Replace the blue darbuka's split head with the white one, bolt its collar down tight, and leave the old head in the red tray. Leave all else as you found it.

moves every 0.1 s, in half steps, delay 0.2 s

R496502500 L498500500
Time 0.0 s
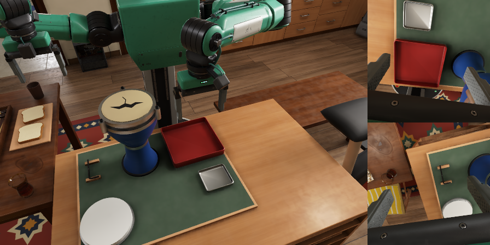C542 R387602417500600501596500527110e315579470 L507613385500600500404500472110e563571455

hold
L498502498496504500500
L497504492492508501500
L499502486486512501500
L498502478480516502500
L497500474474522503500
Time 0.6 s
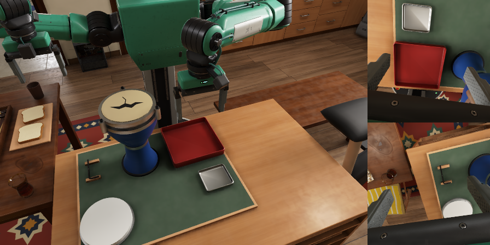C542 R387602417499600501596500527110e315579470 L507613384499600497403499475110e563571455

L499496468468530503500
L499490464462534502500
L494482460456540498500e556526523
L490472461449544497500
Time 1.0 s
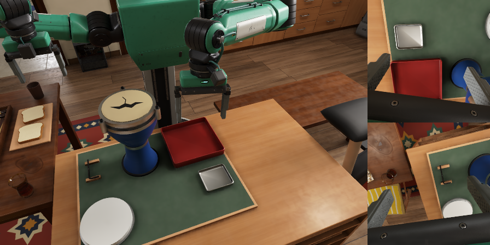C542 R387602417499600501596500527110e315579470 L507613378496598479401494492110e568572457

R496502502 L488460463443550493500
L485444467435554490500
L480430476428556485500e568530540
L476424482425554477500e560528536
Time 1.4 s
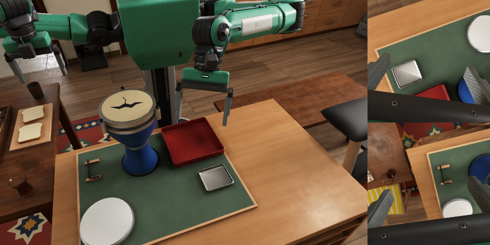C542 R387602417499600501596500527110e315579470 L506609371488587453402497521110e577576460

L470424485423552469500e552514537
L461420496420554462500e548504538
L453422517417556456500e548504540
L444426542415558452500e548504542
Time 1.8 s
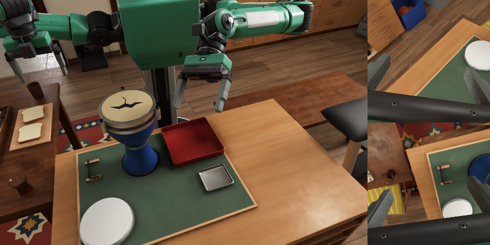C542 R387602417499600501596500527110e315579470 L503594366472557422419530551110e586579466

L434436569413560450500e549504546
L427450596410562446500e547504546
L423470620410566444500
L425492642410568442500
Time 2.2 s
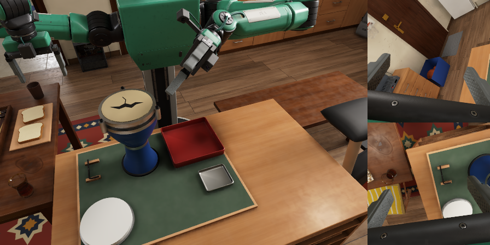C542 R387602417499600501596500527110e315579470 L491576373446514417466587537110e592578471

L433516661410570444500
L447534674408570445500
L465516674404570447500
L482494667401568451500
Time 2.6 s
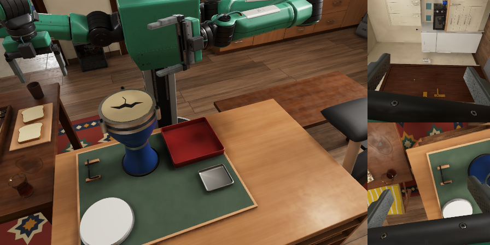C542 R387602417499600501596500527110e315579470 L476573402414498450511597477110e598577478

L499494657401566451500e532464563
L518512645405566451500e528462566
L535530631411566450500e528468566
L549544614419566452500e526474564
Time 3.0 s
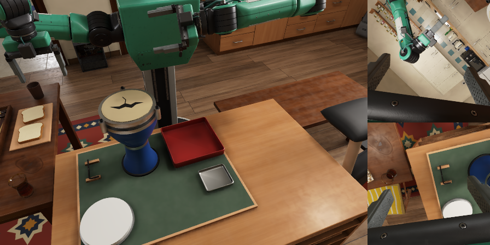C542 R387602417499600501596500527110e315579470 L472575434401510489515557419110e603570487

L563548592425564451500e524476564
L576548575433560450500e524480564
L582546558439556450500e524484564
L587540546447552451500e522488562
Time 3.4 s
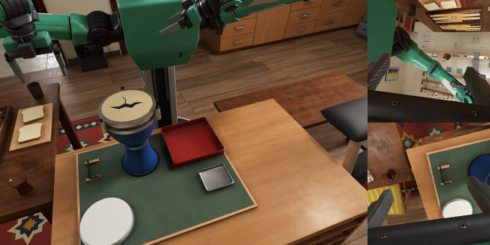C542 R387602417499600501596500527110e315579470 L481582460413547517480497402110e605561498

L590532534455548450500e520492558
L587522524463544451500e522494556
L582514516469538455500e521500552
L578506513474532458500e519502552
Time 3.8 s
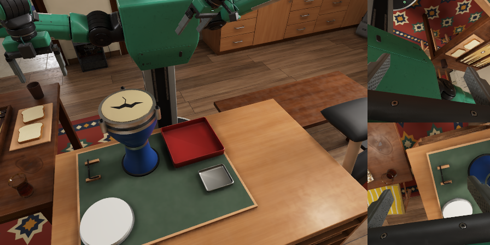C542 R387602417499600501596500527110e315579470 L502592472449584517434473430110e607556507

L569500509478528462500e519502550
L559496508483524468500e518508544
L549494505487518473500e520512538
L541494504492512477500e520514536
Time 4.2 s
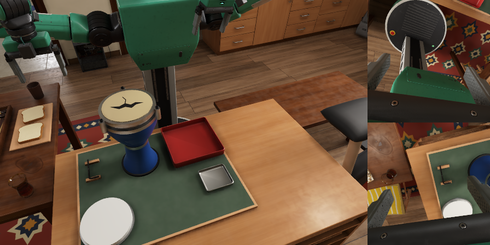C542 R387602417499600501596500527110e315579470 L520595475480598507412485454110e607552514

L530494503494510482500e517514532
L518496504495506488500
L506498501497504492500
hold
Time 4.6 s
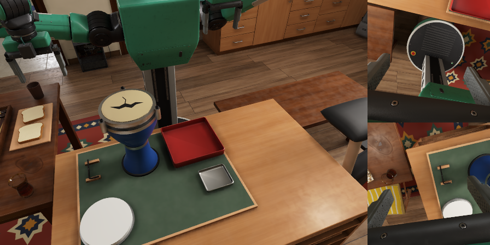C542 R387602417499600501596500527110e315579470 L529593476497600501407498465110e608551517

L496500500500500500500
hold
hold
hold
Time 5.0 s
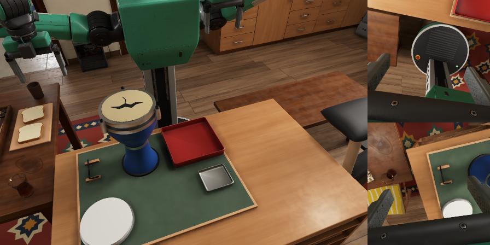C542 R387602417499600501596500527110e315579470 L531593476500600500406500466110e607551518

hold
L492502501
hold
L494500503
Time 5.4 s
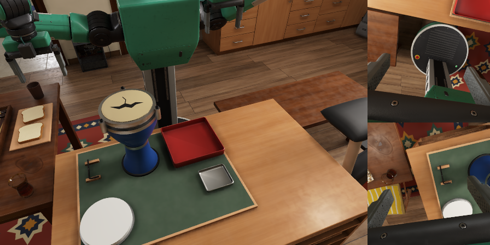C542 R387602417499600501596500527110e315579470 L531593476500600500406500466110e608551518

hold
hold
R508502501500516500500e514472483 L504504498500500500496
R522504504500532500500e519472472 L514508495500500500486
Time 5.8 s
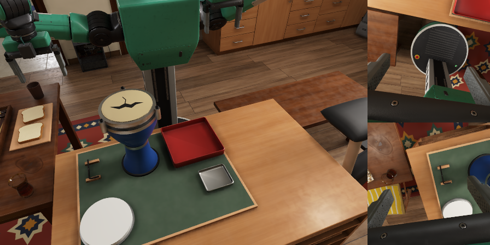C542 R387602417499600501596500527110e315579470 L530593476500600500406500466110e607550518

R547508508500538500500e528462461 L531512491
R567510510500540498493e542444454 L545516488500500498488
R586512512500540498500e551424451 L555518487
R594512513500538498475e563412450 L561520484500500500487
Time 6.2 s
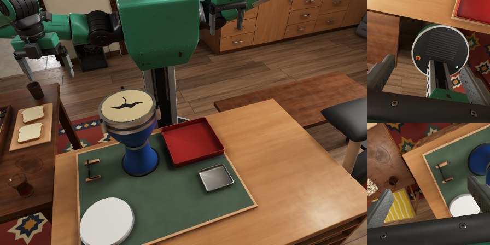C542 R395603418499600501600501505110e317578466 L535595475500600500406500466086e609553519

R596514513500538500500e573408447 L563522484
R598512513500540500470e581408446 L561522484500500500487
R598512513500540498500e591406449 L561520482
R596512513498540498469e598412452 L561522482498500498488
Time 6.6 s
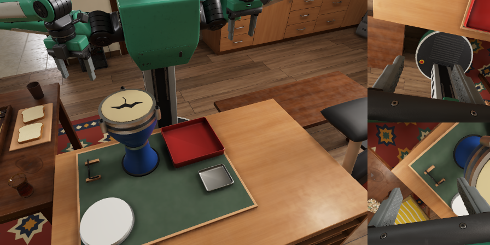C542 R415605420499600501597501476072e326565458 L549599471499600500406500466061e615562525

R590512513498540498500e600420456 L561522482
R580510512500538498490e597428462 L561520484500500498490
R557508509500538498500e582440474 L557518484
R532506503500544498500e565452486 L549518485500500498496
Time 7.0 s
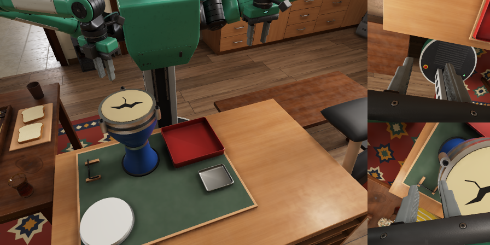C542 R436607422499600500586501449022e341551449 L562604467500600500406500466037e619570531

R512502501500566498500e548460495 L535512491
R500500502500590498500e536474495 L520506494
R496500502500602500500e529486487 L508502497
R494502501500604500500
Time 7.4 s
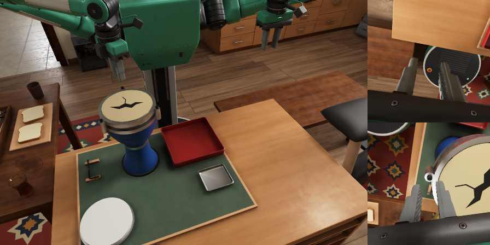C542 R443608423500600500559500419022e350544448 L572607464500600500406500466032e621575535

R496502498500604500500e529482491
R496500500498604500500e529482491
R496502500500606500500e527488487
R496502500500606500500
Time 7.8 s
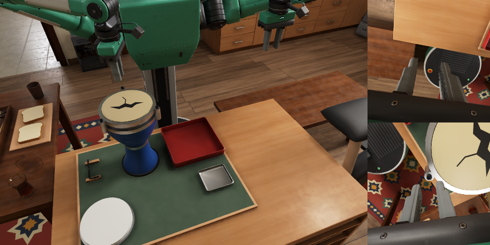C542 R443608423500600500487500401022e350543448 L573607464500600500406501466032e621576535

R496502500500604500500e529484489
R496500502500604500500
R496502502500604500500e529486489
R496500500500606500500e529484491
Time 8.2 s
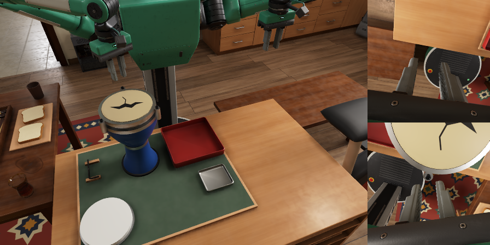C542 R443608423499600500422500438022e350543448 L573607464500600500406501466032e621576535

R496502500500606500500e529488487
R496502500500604500500 L496500500
R496502502500604500500e529482491
R496500502500604500500e529480493
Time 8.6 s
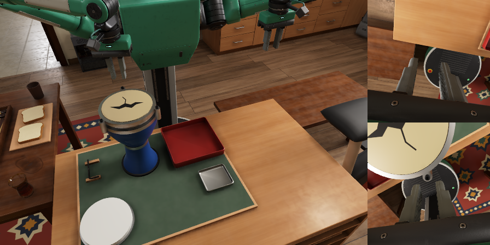C542 R443608423500600501401500510022e350544447 L573607464500600500406501466032e621576535

R496502500500604500500e529484489
R498502500500602500500
R496502500500588500500
R496500500500568500500
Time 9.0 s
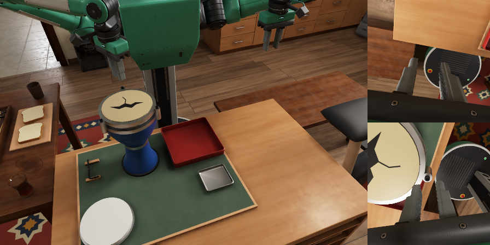C542 R443608423500600500428500569022e350543448 L573607464500600500406501466032e621576535

R496500502500538500500
R496500500500514500500
hold
hold
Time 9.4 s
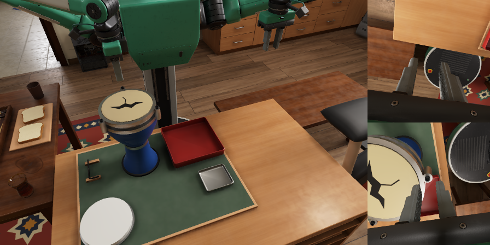C542 R443608423500600500471500596022e351540450 L573607464500600500406501466032e621576535

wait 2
R494502503
hold
R494502501
R494502501
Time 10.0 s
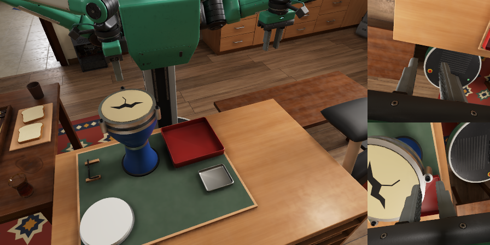C542 R443608423500600500471500596022e351540450 L573607464500600500406501466032e621576535

hold
hold
R498502502
R500502504 B501499500
R503500506 B501497499
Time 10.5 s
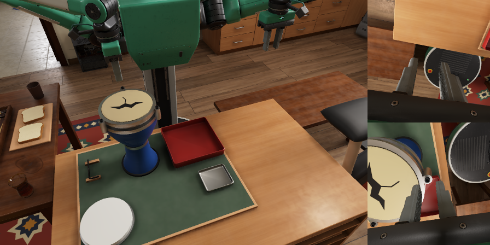C542 R442608423500600500471500596022e350540450 L573607464500600500406501466032e621576535

R507500505 B502495499
R509502507 B502493499
R511502511 B503492498
R516502515 B504491498
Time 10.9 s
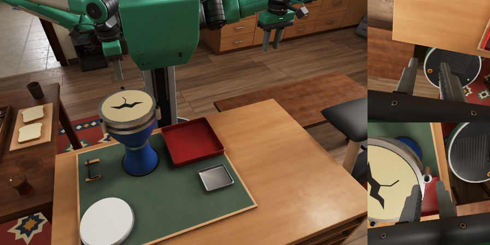C542 R443608423500600500471500596022e351539450 L572607463500600500406500466032e620576534

R518502516500498500500 B505489498
R522502516 B505488498
R522502516 B505487497
R524500520 B505487496
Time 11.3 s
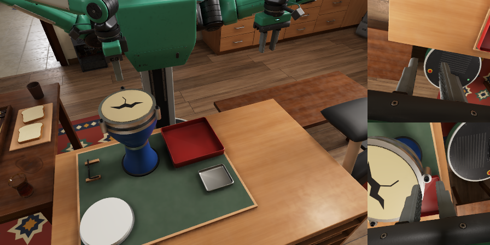C542 R443608423500600500471500596022e350537447 L569607460500600500406501467032e617576531

R526500521 B506486497
R527502521500498500500 B506485497
R526502519 B506484497
R526502519 B506484496
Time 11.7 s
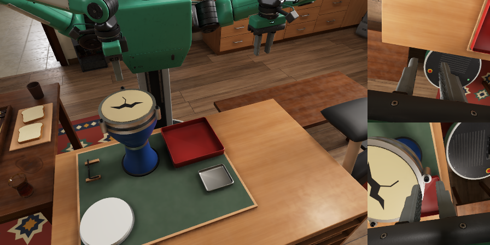C542 R443608424500600500472500596022e350534443 L563607455501600500405501468032e612576525

R527502521500498498500 B506484496
R529502523 B506485497
R527502521e566472496 B506485497
R527502521 B506486497
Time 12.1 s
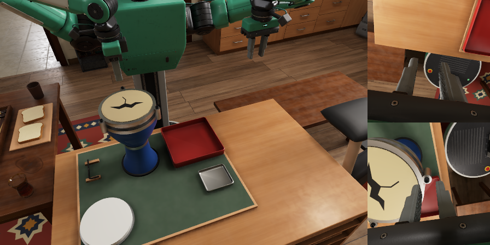C542 R442608423500600500471500596022e349532439 L556607450501600500405501469032e606576519

R525500519500498500500 B506486497
R522500517 B505487497
R520502515 B505488497
R518502514 B504489498
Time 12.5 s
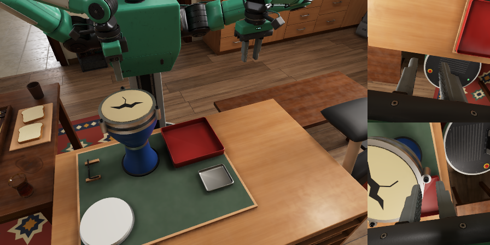C542 R443608424500600500471500596022e350528435 L550607445501600500405501469032e601576514

R516502514 B504490498
R514502510 B503492498
R509500509 B503494498
R507500507 B502495499
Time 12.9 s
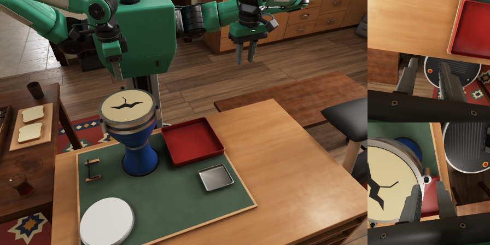C542 R442608423500600500472500596022e350527433 L545607441501600500405501470032e596576510

R503500506 B501496500
R499502504
hold
R496500503500498500500
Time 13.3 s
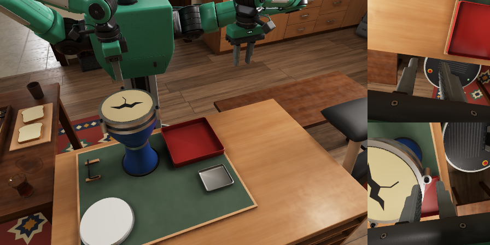C542 R442608423500600500472500596022e350526431 L543607439501600500404501470032e594576508

hold
R496502499
hold
hold
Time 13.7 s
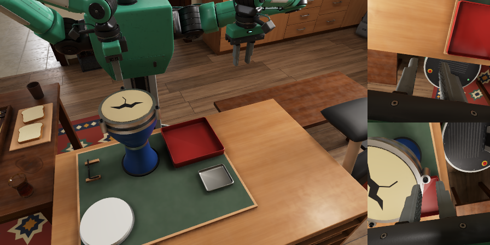C542 R442608424500600500471500596022e350526431 L543607440500600500405500470032e594576508

hold
R498508502 L496500503
R498514500500500500497
R498522498
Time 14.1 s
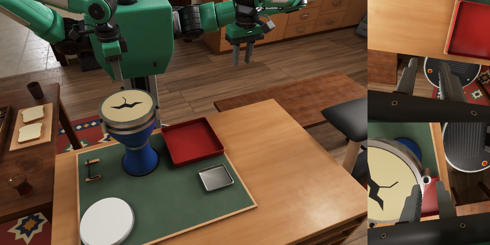C542 R442608423500600500471500596022e350526431 L543607440501600500405501470032e594576508

R500526498500500498497
R500528498
R500528498
R498524500
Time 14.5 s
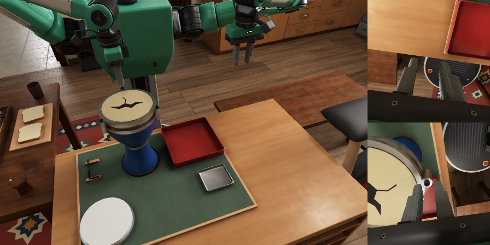C542 R443613423500600500471500596017e351527430 L543607440500600500405501470032e594576508

R498518500
hold
hold
hold
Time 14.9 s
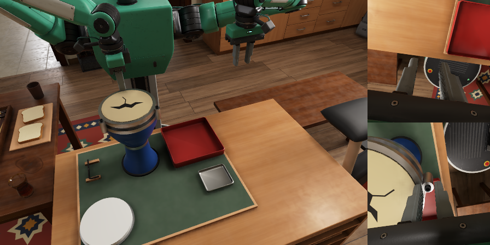C542 R443617423500600500471500596017e353528428 L543607440500600500405501470032e594576508

R496502501498500500482
hold
R496502501500500500500
hold
R496500503500484500500
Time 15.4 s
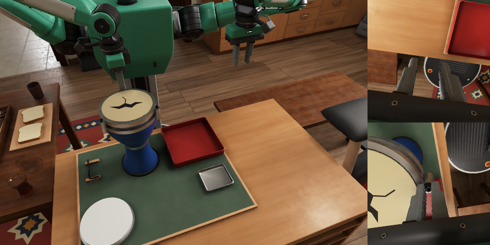C542 R443617423500600500471500596009e353527428 L543607440501600500405501470032e594576508

R496500503500456500500
R496500503500426500500
R496500503500402500500
R496500503500390498500
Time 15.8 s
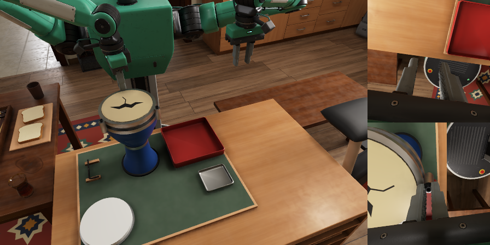C542 R443617422500600500452500588008e353529426 L543607440500600500405501470032e594576508

R496500503502386498500e520540457
R496500503500386500500
R496500503500388500500
R496498503500388498500
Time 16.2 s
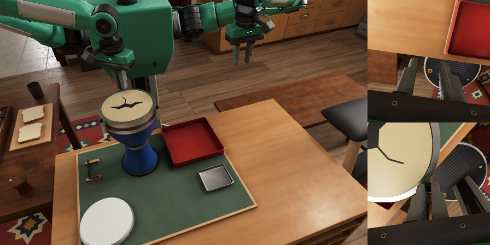C542 R443617422500600500404500527008e349539418 L543607440501600500405501470032e594576508

R496498503502386498500e529538464
R496498503500386500500
R496498503500386500500
R496498503500386498500e534532471
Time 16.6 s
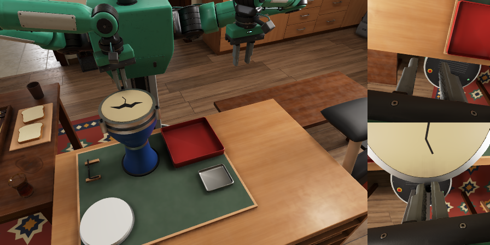C542 R443617423500600500415500447008e348549411 L543607440501600500404501470032e594576508

R498498502500386498500
R498498500500388498500
R496498501500388500500e537530475
R496498503500386500500
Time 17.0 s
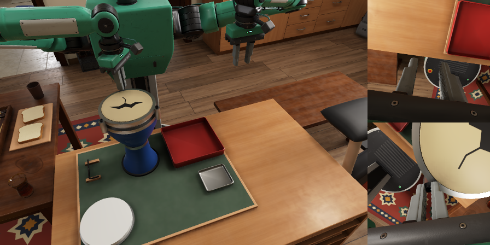C542 R443617423500600500482500402008e348558405 L543607440501600500405501470032e594576508

R496498503500386500500e539526478
R498498500500386500500
R498498500500386500500
R496498501500388498500e542526480
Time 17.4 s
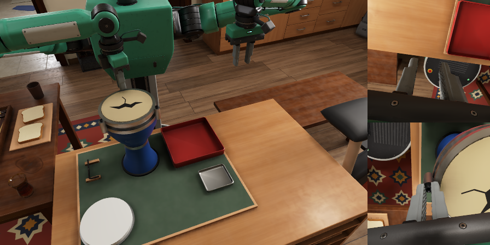C542 R443617423499600500552500415008e349566401 L543607440500600500405501470032e594576508

R496498503500388498500
R496498503500386500500
R498498500500386500500e544526482
R498498500500386500500
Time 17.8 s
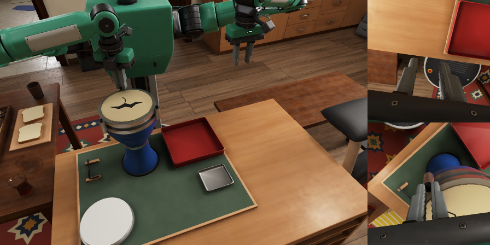C542 R443617423500600500600500491008e350574398 L543607440501600500405501470032e594575508

R498498502500386498500e540518486
R496498503500396498500e532490495
R496498501500412498500e530484498
R496498501500440500510
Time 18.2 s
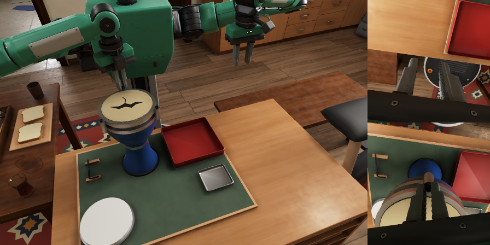C542 R443617423500600500580500559008e353581396 L543607440500600500405501470032e594576508

R496498501500472500508
R498498500500492500500
hold
hold
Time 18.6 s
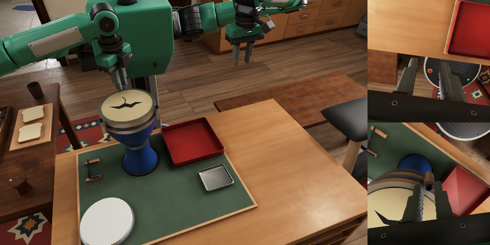C542 R443616423500600500546500589016e352581396 L543607440500600500405501470032e594576508

hold
R496502503500532500500
R496502503500568500500
R496502501500594500500e523458505
R496502501500606500500
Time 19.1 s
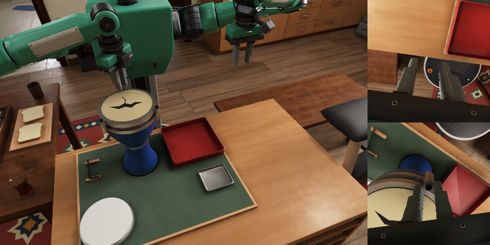C542 R443617423500600500553500585016e352580396 L543607440501600500405501470032e594576508

R496500501500612500500
R496502503500614500500
R496502503500614500500e525454508
R496502501500612500500
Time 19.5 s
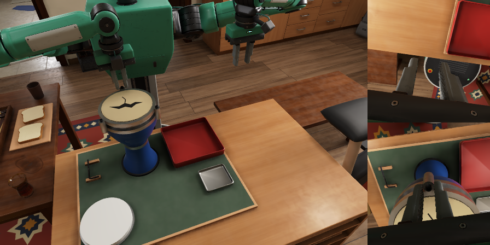C542 R443617423499600500593500537016e351573398 L543607440501600500405501470032e594576508

R496500501500612500500
R496500501500614500500e528452512
R496502501500614500500
R496502503500614500500
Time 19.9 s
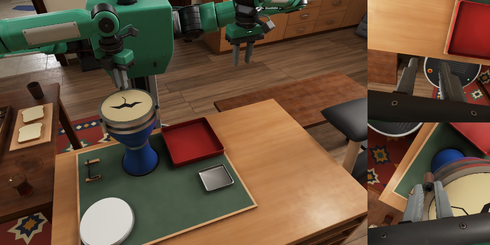C542 R443617423499600500585501447016e349566401 L543607440501600500405501470032e594576508

R496502503500614500500e531450516
R498500500500614500500
R496500501500612500500
R496502501500612500500e533448520
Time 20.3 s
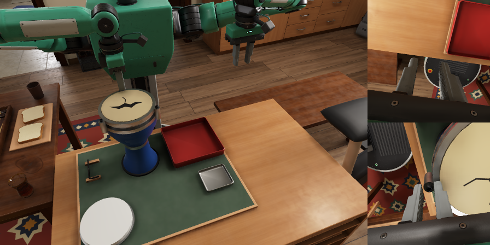C542 R443617423499600501518501402016e348558406 L543607440501600500405501470032e594576508

R496502501498614500500
R496502503498614500500
R496502503500614500500e540446527
R496500501500614500500
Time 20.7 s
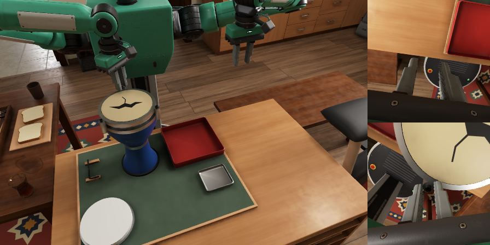C542 R443617423500600500440500420016e348548411 L543607440501600500404501470032e594576508

R496500501500612500500
R498502502500612500500
R496502501500614500500e550442539
R496500501500612500500
